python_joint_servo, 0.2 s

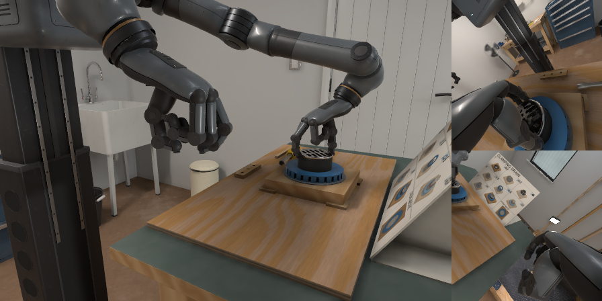R joints 81 86 -99 123 -131 41 -112, 481 -202 205, 1 0 -100, 99 16 1, 9, tips 17 29 107, 25 64 109, 6 44 75, -13 40 67. L joints 57 31 -51 42 94 -102 -128, 572 247 105, -2 -1 -100, 81 59 -2, 76, tips 18 -1 124, 28 -92 125, 6 -95 124, -14 -43 57. Torso joints 858. Base. Camera 690 -535 319, -41 87 -27, 91 42 0
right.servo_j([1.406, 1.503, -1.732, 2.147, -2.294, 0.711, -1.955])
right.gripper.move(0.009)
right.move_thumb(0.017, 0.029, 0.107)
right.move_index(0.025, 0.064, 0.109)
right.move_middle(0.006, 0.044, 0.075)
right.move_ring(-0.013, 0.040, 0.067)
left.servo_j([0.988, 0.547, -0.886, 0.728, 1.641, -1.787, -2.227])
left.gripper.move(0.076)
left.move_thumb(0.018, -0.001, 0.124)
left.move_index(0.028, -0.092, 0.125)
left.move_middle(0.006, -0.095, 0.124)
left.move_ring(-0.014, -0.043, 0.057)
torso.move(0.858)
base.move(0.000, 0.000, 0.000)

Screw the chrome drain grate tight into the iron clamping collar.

right.servo_j([1.405, 1.503, -1.733, 2.144, -2.292, 0.707, -1.958])
right.move_index(0.026, 0.064, 0.109)
left.servo_j([0.995, 0.538, -0.888, 0.719, 1.639, -1.787, -2.239])
left.gripper.move(0.063)
left.move_thumb(0.018, -0.002, 0.124)
left.move_ring(-0.013, -0.042, 0.057)
